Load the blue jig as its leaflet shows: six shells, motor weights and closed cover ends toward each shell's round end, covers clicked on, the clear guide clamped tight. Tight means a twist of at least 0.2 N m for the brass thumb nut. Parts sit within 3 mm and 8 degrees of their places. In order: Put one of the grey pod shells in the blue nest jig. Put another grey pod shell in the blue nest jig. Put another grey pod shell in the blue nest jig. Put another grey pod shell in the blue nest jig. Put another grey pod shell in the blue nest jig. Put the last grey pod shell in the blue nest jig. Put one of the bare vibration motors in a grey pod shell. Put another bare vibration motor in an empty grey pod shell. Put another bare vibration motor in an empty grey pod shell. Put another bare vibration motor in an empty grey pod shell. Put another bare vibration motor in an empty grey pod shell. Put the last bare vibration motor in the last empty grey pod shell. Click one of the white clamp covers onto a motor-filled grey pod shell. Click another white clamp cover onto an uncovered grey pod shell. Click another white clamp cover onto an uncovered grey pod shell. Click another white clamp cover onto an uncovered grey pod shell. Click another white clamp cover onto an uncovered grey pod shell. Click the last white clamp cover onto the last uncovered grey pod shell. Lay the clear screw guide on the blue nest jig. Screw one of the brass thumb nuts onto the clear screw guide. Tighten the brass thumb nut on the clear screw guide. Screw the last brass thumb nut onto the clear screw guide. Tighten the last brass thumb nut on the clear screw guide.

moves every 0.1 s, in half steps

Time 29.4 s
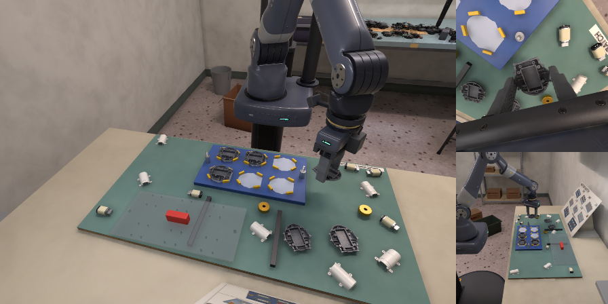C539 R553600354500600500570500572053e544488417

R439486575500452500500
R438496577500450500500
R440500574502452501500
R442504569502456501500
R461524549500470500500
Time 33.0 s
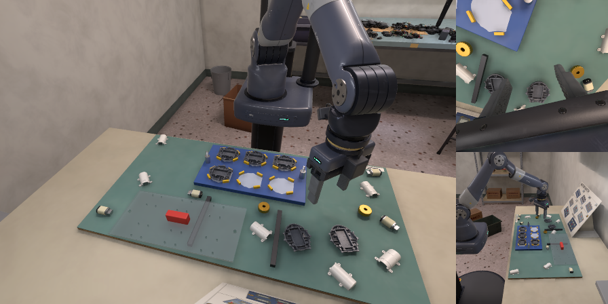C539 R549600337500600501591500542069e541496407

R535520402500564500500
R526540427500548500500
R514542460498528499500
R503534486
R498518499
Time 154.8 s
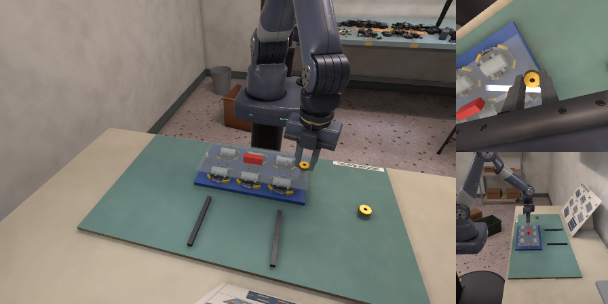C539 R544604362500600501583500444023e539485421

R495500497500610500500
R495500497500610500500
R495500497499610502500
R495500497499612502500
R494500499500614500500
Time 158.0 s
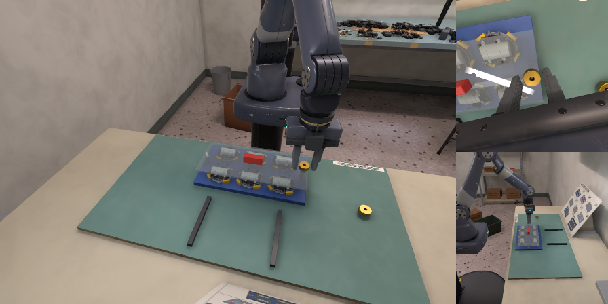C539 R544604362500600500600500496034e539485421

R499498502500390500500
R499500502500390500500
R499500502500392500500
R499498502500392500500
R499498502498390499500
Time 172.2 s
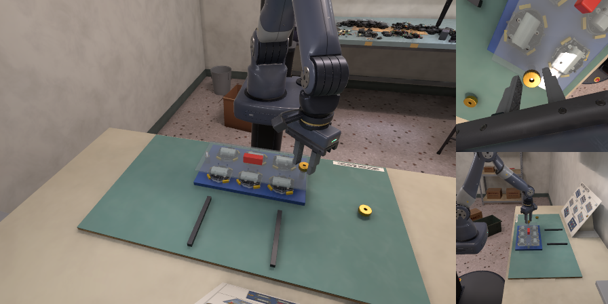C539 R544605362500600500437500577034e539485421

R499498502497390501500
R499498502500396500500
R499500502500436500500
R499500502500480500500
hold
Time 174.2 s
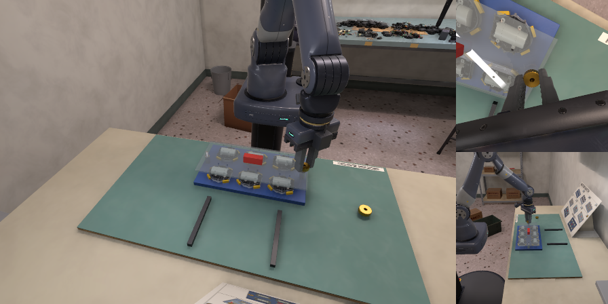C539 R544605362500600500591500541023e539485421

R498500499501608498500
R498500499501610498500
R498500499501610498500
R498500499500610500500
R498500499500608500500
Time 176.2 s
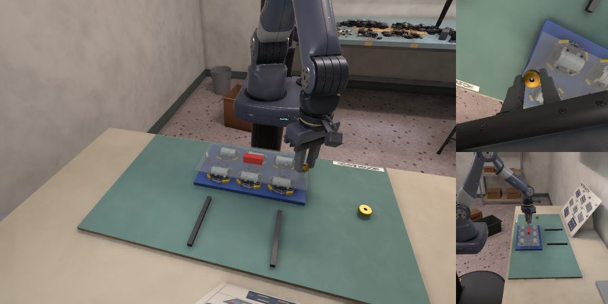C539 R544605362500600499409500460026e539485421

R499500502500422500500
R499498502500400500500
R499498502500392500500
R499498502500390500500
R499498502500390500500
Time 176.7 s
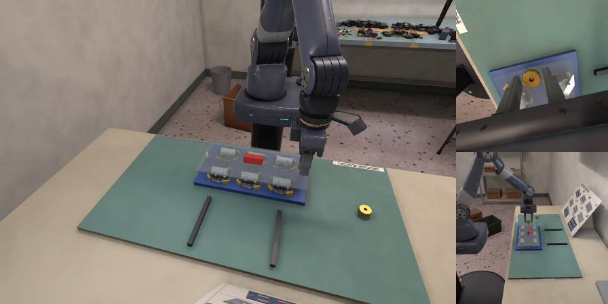C539 R544605362500600500477500403034e539485421

R499498502498390499500
R500500500498388499500
R499500502497390501500
R499498502499390502500
R499498502500388500500
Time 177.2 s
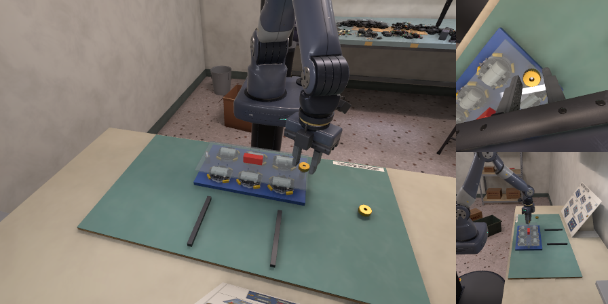C539 R544605362500600500580500439034e539485421

R499500502500388500500
R499500502500388500500
R499498502500388500500
R499498502498390499500
R499498502497390501500
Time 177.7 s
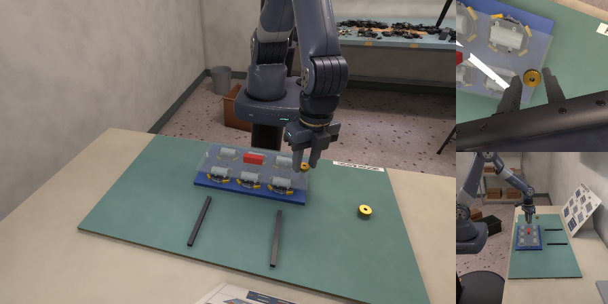C539 R544605362500600500592500540034e539485421

R499498502499388502500
R499498502500388500500
R499500502500388500500
R499500502498388499500
R499498502498388499500
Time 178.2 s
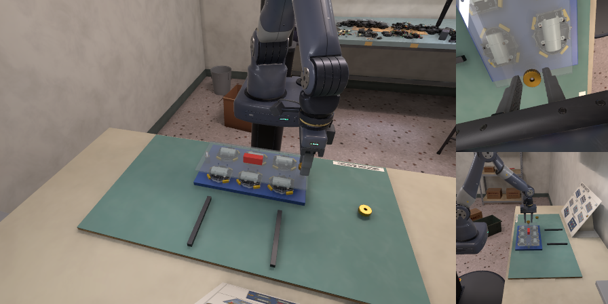C539 R544605362501600500510500600034e539485421

R497498501499388502500
R499500502499398502500
R500500500500436500500
R499498502500478500500
hold
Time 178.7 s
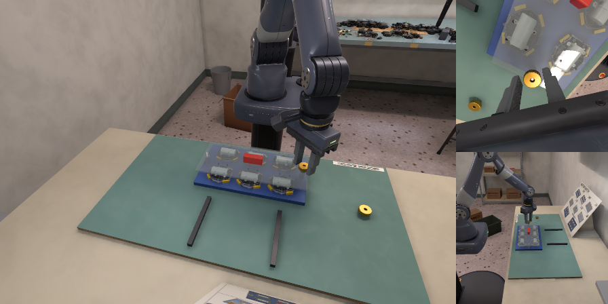C539 R544605362500600500451500587034e539485421

hold
R499498502498524499478
R499500502498552499500
R499500502500582500500
R499500502503606499500
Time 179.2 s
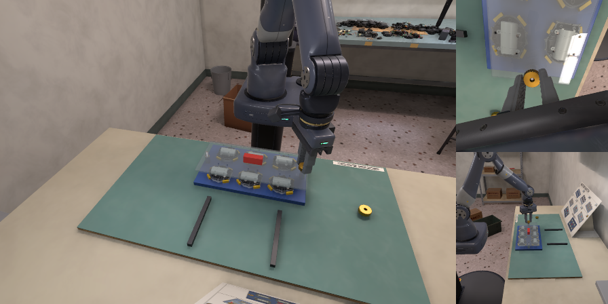C539 R544605362500600499485500599023e539485421

R499500502501616498500
R499500502500616500500
R499500502501614498500
R499500502501616498500
R499500502501616498500
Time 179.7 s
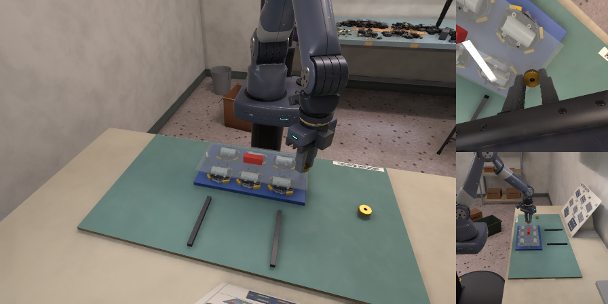C539 R544605362500600499582500557023e539485421

R499500502501616498500
R500500500501616498500
R497500501501618498500
R497500501501616498500
R497500501501612498500
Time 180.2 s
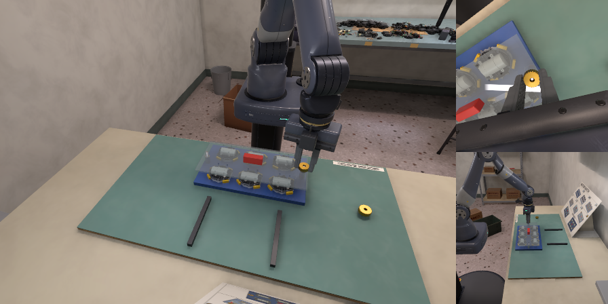C539 R544605362500600500582500443023e539485421

R497500501501598498500
R497500501500578500500
R497500501500570500500
R497500501500568500500
R497500501500568500500
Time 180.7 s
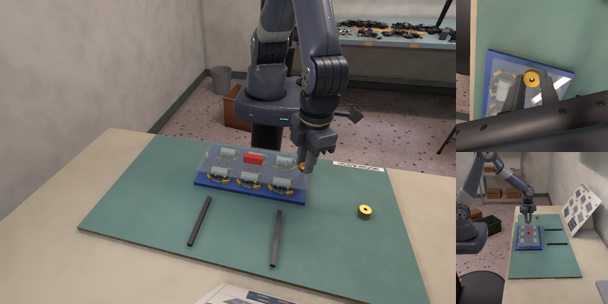C539 R544605362500600500523500403023e539485421

R497500501500568500500
R497500501500550500500
R499498502500478500500
hold
hold
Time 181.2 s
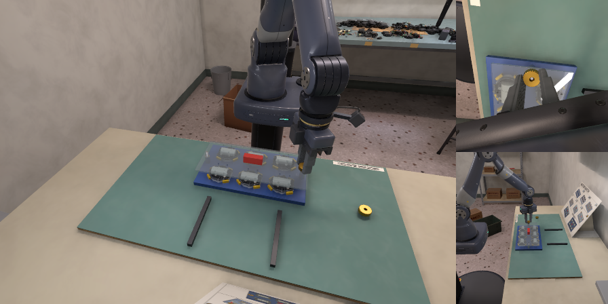C539 R544605362500600500514500401024e539485421

hold
hold
R499498502500500500517
hold
hold
hold
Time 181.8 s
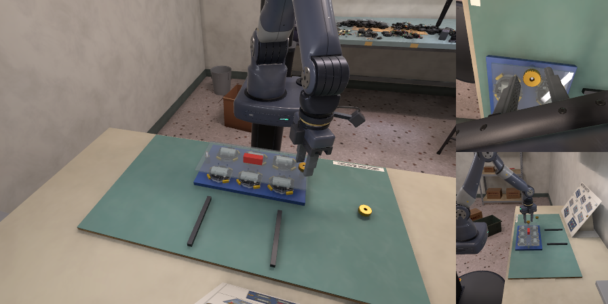C539 R544605362500600500514500401040e539485421

R499492502
R499476502
R504468498498496499500
R511478493500486500500
R527488476500468500500
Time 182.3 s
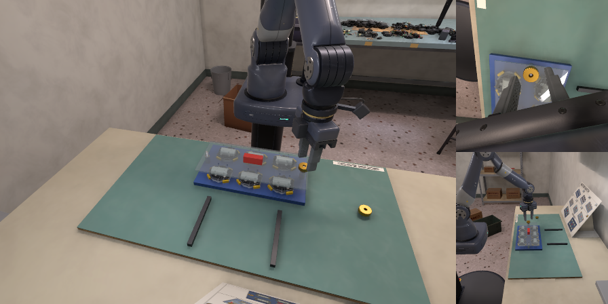C539 R545600361500600500518500402040e539484423

R551496455500442500500
R567500439500422500500
R576500431500412500500
R578510432498412499500
R576530435498414499500
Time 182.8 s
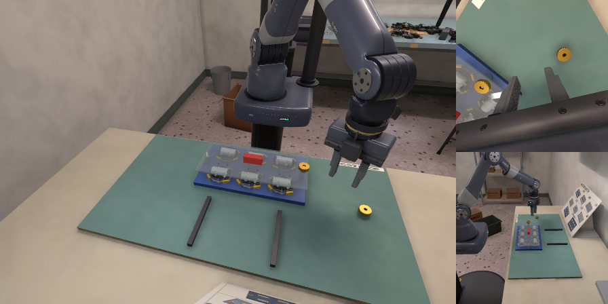C539 R563600344500600500579500438040e548493412

R561544445500428500500
R539542464498454499500
R518528485498478499500
R505512496498492499500
hold
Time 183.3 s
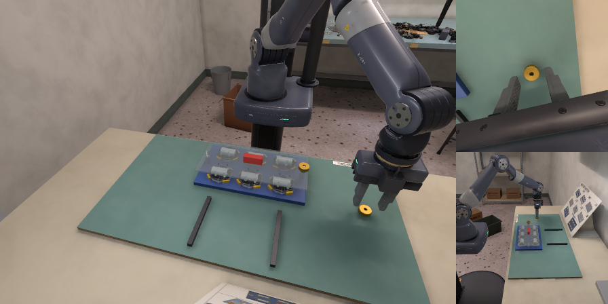C539 R573609336499600500596501473040e554503403

hold
hold
R498508503
R498520503501500498500
R498524503
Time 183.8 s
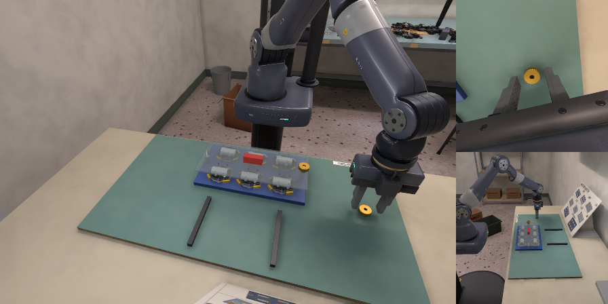C539 R573612336500600500596500473040e554504402

R499518502
R499508502
hold
hold
R499498502500500500460
hold
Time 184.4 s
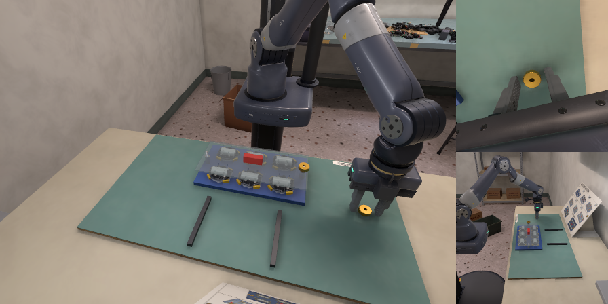C539 R573615336501600500596500473040e554505401

hold
hold
hold
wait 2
R498488503
R492476507498494499500
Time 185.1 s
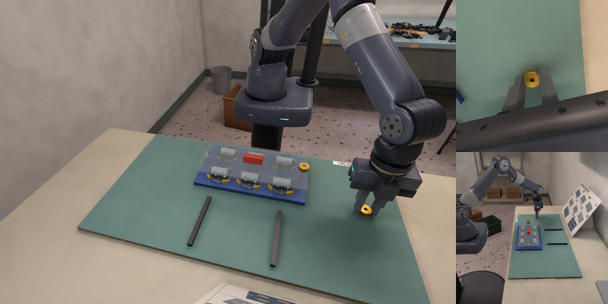C539 R573614336500600500596500473023e554505402

R467460518498474499500
R439450530500452500500
R412446542499430502500
R392448551499414502500
R385452556499408502500
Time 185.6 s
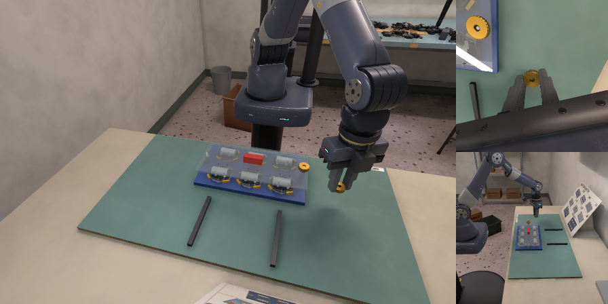C539 R555602344501600499597500524023e544492412

R385458556499406502500
R385474556501406503500
R382490557501406503500
R385500556499406502500
R388500556499408502500
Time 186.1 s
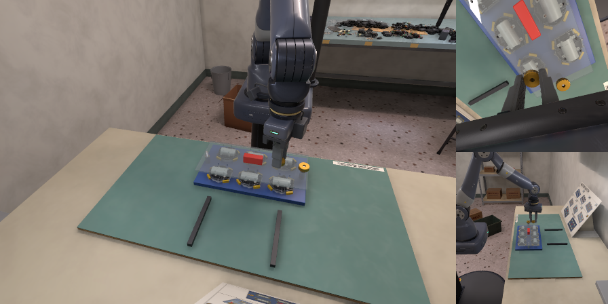C539 R524596360501600499542500591023e530483425

R382500557499406502500
R383498555499404502500
R386500555501406503500
R387502553501408503500
R403510546499422502500
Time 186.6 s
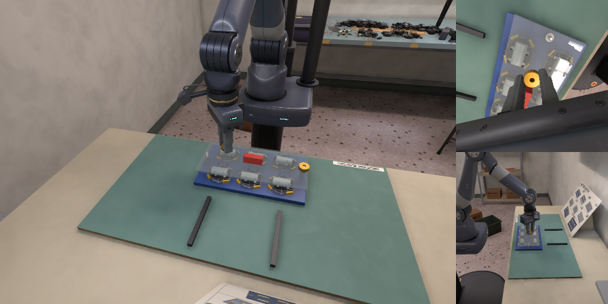C539 R493596375501600500456500590023e518480432

R426520536499440502500
R458522522501464503500
R484516507
R497508501500498500500
hold
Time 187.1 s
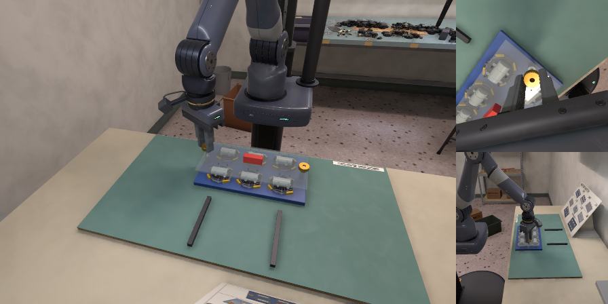C539 R482601380500600500432500574023e512482432

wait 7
R500498500
hold
R500502500
R499506502
R499508502
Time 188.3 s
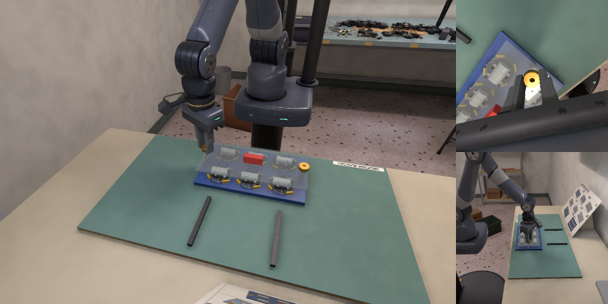C539 R482602380500600500432500574023e512482431

R499508502
R500508500
R500508500
R500508500
R500508500
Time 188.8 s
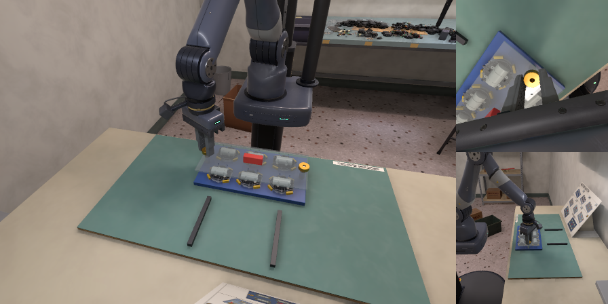C539 R482604380500600500432500574023e511483430

R500498500
hold
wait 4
R500500500500522500500
R500500500500550500500
R500500500500578500500
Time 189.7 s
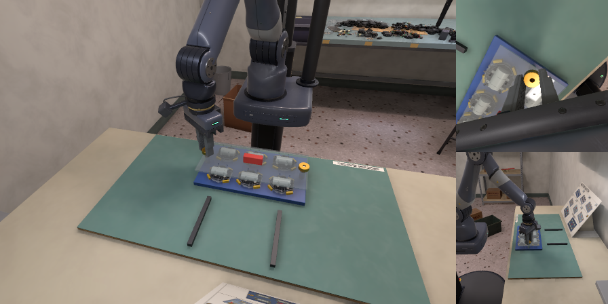C539 R482604380500600500446500584023e511483430

R500500500500602500500
R500500500500608500500
R501500498500612500500
R499500497500612500500
R499500497498610499500
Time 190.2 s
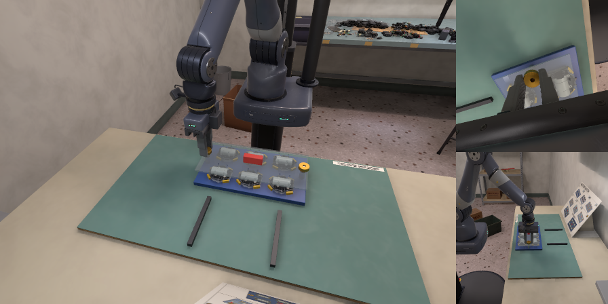C539 R482604380500600500543500590023e511483430

R499500497498612499500
R499500497499612497500
R499500497498612499500
R499500497498612499500
R498500496498614499500
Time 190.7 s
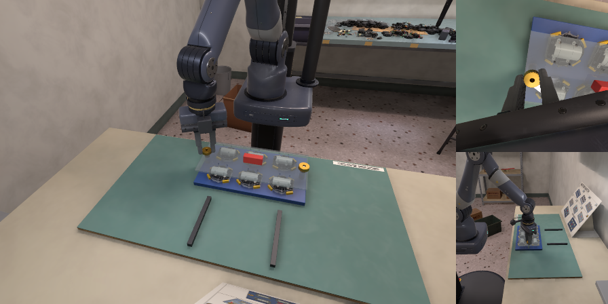C539 R482604380500600500600500508023e511483430

R498500496500614500500
R498500496498612499500
R498500496498612499500
R498500496498614499500
R498500496498610499500
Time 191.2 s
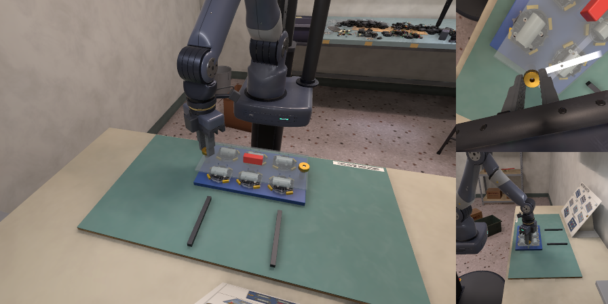C539 R483604380500600500564500423023e511483430

R497500498498614499500
R497500498498612499500
R497500498500614500500
R497500498500612500500
R497500498500612500500
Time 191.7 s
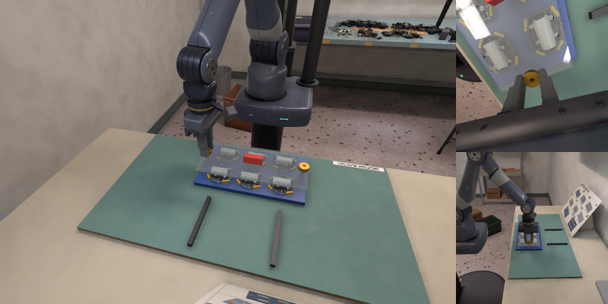C539 R483604380500600500453500411023e511483430

R496500500500612500500
R496500500500614500500
R496500500500614500500
R497500501500612500500
R497500501500606500500
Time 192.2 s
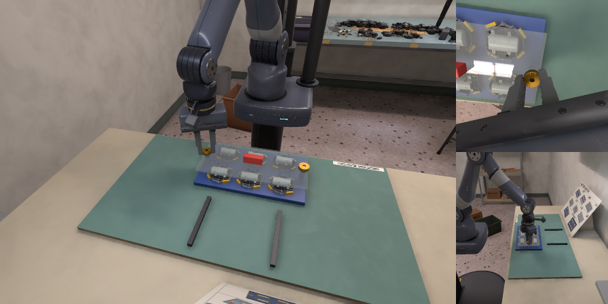C539 R482604380500600500400500496023e511483430

R497500501500568500500
hold
hold
hold
R497500501500478500511
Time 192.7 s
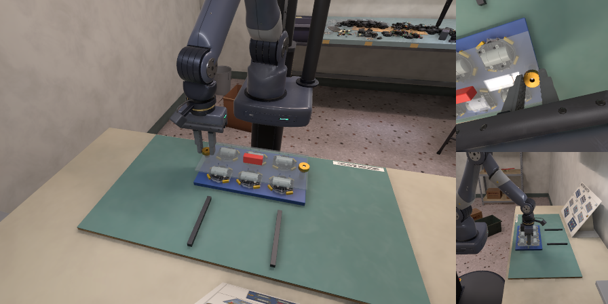C539 R482604380500600500403500526023e511483430

R497500501500450500500
R500500500500422500500
R502500501500400500500
R501500503500392500500
R501498503500390500500
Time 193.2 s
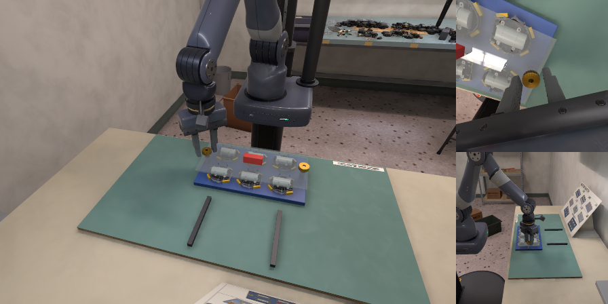C539 R482604380500600500413500451034e511483429

R499498502499392502500
R500498500499390502500
R500500500500392500500
R500500500500390500500
R501500503500392500500
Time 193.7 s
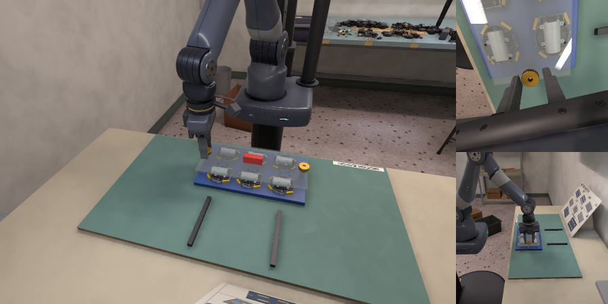C539 R482604379500600500497500400034e511483429

R501498503500388500500
R499498502500388500500
R499500502499392502500
R499500502499392502500
R500498500500390500500
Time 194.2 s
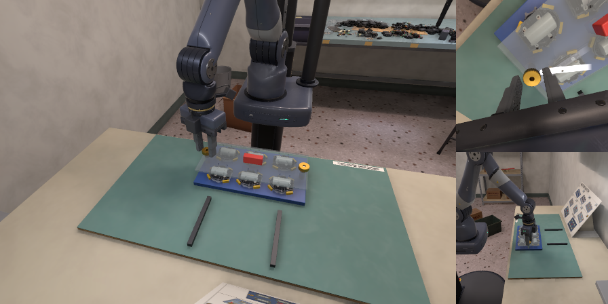C539 R482604380500600500580500439034e511483430

R500498500500390500500
R502500501500390500500
R501500503500392500500
R499500502499388502500
R499498502499392502500
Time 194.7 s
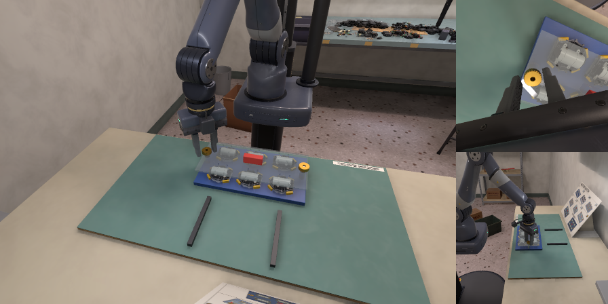C539 R482604380500600500588500548034e511483429

R500498500499390502500
R500500500500392500500
R501500503500390500500
R499498502499392502500
R500498500499392502500
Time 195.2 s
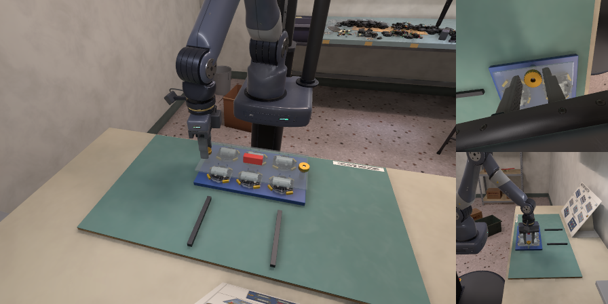C539 R482604380500600500503500600034e511483429

R500500500500390500500
R499500502500396500500
R501498503500436500500
hold
hold
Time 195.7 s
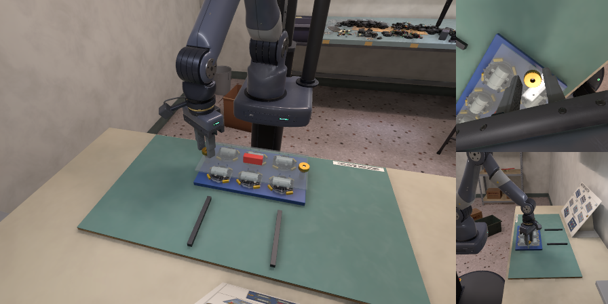C539 R482604380500600500437500578034e511483429

hold
R499500502500524500478
R501500503500550500500
R501500503500578500500
R501500503498598499500
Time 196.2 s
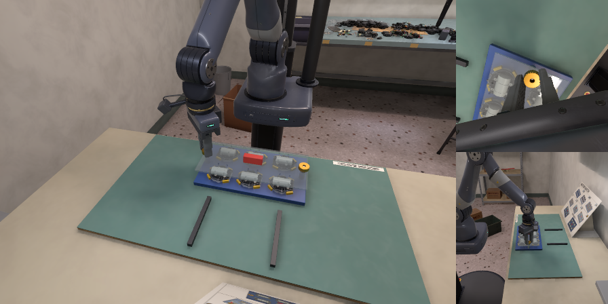C539 R482604380500600500459500591024e511483429

R501500503498608499500
R502500501500610500500
R502500501501612498500
R500498500501610498500
R500498500501612498500
